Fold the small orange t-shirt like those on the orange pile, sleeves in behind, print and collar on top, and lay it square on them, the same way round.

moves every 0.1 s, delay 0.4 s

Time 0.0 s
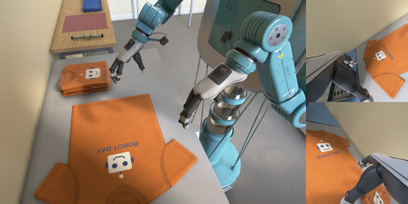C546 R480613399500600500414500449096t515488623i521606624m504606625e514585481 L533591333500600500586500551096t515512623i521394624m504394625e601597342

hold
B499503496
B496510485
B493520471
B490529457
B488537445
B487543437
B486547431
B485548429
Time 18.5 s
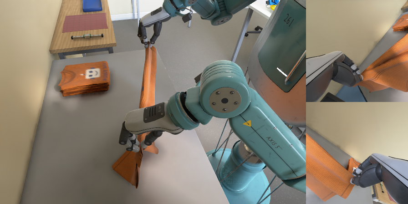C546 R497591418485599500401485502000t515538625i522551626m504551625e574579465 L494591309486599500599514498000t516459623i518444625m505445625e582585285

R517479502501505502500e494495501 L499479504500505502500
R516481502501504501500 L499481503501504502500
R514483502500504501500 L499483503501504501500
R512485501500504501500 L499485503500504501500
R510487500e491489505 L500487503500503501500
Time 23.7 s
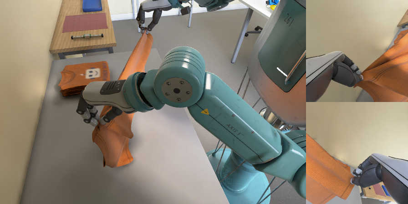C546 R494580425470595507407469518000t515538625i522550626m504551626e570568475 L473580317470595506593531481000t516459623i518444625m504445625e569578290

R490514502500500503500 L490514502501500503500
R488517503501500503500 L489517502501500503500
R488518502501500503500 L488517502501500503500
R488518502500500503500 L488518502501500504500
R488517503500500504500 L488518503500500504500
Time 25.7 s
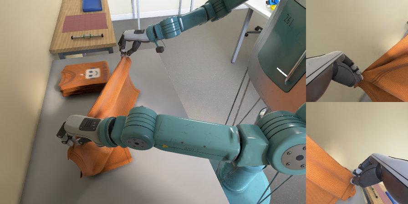C546 R472608429453588509414452518000t515538625i522550626m504551626e572576467 L450608322453588509586548483000t516459623i518444625m504445625e564576301

R494506501 L494506501500500501500e486480503
R496503500500500501500 L496503497500499501500e490484501
L498501493
R500501500
hold
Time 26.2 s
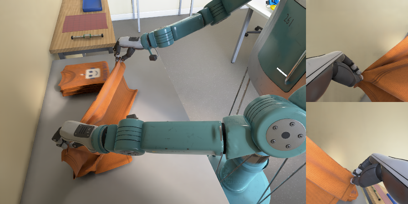C546 R465616430449585510416448517000t515538625i522550626m504551626e571578462 L443616324449585511583553483000t516459623i518444625m504445625e556567305

hold
hold
hold
hold
hold
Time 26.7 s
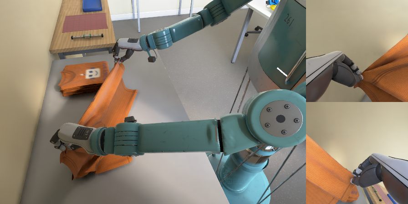C546 R464617430448585510417447517000t515538625i522550626m504551626e570578461 L442616323448585511583553484000t516459623i518444625m504445625e553563305

hold
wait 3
R503499500 L503501502500501500500
R506500500501500501500 L505502502499501500500e509514496
R510501499 L509503500499501500500e515522494
R513502498500500501500 L512503496500500501500e519525493
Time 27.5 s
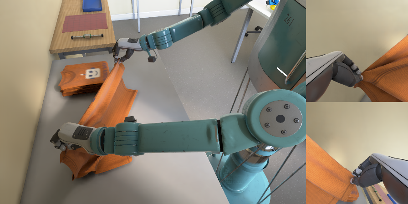C546 R464617431448585510417447517000t515538625i522550626m504551626e570578461 L442616323448585511583553484000t516459623i518444625m504445625e553563305

R514503498500500501500 L514503494500499502500e521524493
R515505497500500502500 L515504495e521522494
R514506497 L515505495500500502500e519519495
R514507497501500501500 L514506496e517516495
R513507497501500501500 L513506497e515513496
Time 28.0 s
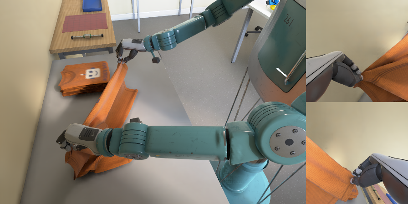C546 R467617430447584511417446517000t515538625i522550626m504551626e573580463 L445618324448584511583553483000t516459623i518444625m504445625e558571302

R513507497 L513507498500500501500e514512496
R513508498500501501500 L513508498
R512510498500501502500 L512510498500500502500
R511511498 L511511498
R511512498 L511512498501500501500
